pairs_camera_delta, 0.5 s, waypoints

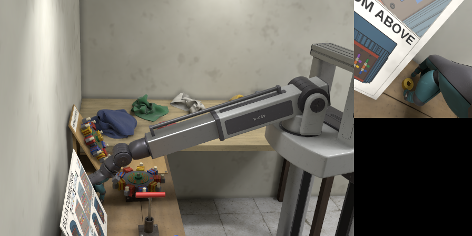R -324 318 1637, -7 91 40, -100 -4 -9, 21, tips 15 20 122, 15 75 123, 6 36 87, -8 31 78, -18 32 70. Base. Camera 986, 7 -91 -40

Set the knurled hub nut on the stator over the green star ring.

position x=+0 y=+10 z=+4 rotation rx=+0.0 ry=+0.0 rz=+0.1 grip=+1 thumb thumb_x=+0 thumb_y=+1 thumb_z=+0 index index_x=-1 index_y=-2 index_z=+0 middle middle_x=+0 middle_y=+0 middle_z=+0 ring ring_x=+0 ring_y=+0 ring_z=-1 little little_x=+0 little_y=+0 little_z=+0 | base forward=+1 left=+0 turn_left=+0.0
